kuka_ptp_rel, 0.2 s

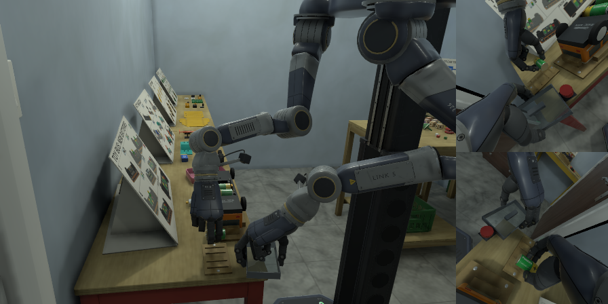R joints -54 38 35 51 4 -73 -68, 431 145 61, 1 -17 -98, -1 98 -17, 21, tips 15 28 124, 24 64 125, 6 63 125, -10 41 57, -22 41 51. L joints -55 -44 35 108 14 -35 17, 324 243 46, 0 0 -100, -98 18 0, 68, tips 15 -6 124, 23 -88 126, 6 -88 125, -10 -43 56, -22 -42 51. Torso joints 720. Base. Camera 496 844 530, -13 -93 -34, -99 13 2

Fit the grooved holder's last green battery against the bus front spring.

R: PTP_REL {A1 -0.21, A2 -0.02, A3 -0.11, A4 1.24, A5 -0.02, A6 -1.12, A7 0.37}
R: GRIP(6.2)
L: GRIP(52.7)
